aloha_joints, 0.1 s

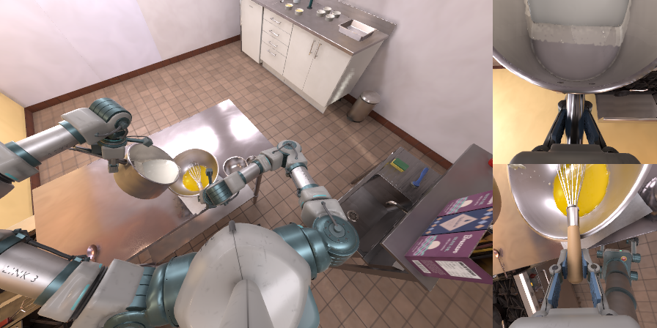R joints 72 12 -87 129 -131 86 115, 308 111 1111, 29 39 -87, 3 -92 -40, 21. L joints -37 139 45 107 -72 106 -30, 415 355 1324, -14 52 -84, -97 -24 1, 0. Torso joints 535. Base. Head -15 61. Camera 53 -11 1820, 46 -13 -88, -26 -97 0
[-0.649, 2.420, 0.783, 1.865, -1.250, 1.841, -0.530, 0.00, 1.251, 0.208, -1.527, 2.247, -2.281, 1.496, 2.013, 0.22, 0.535, 0.000, 0.000, 0.000, -0.263, 1.067]

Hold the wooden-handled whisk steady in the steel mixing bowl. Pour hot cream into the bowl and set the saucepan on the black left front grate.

[-0.641, 2.419, 0.793, 1.862, -1.236, 1.844, -0.531, 0.00, 1.250, 0.208, -1.527, 2.249, -2.281, 1.498, 2.016, 0.00, 0.535, 0.000, 0.000, 0.000, -0.263, 1.067]
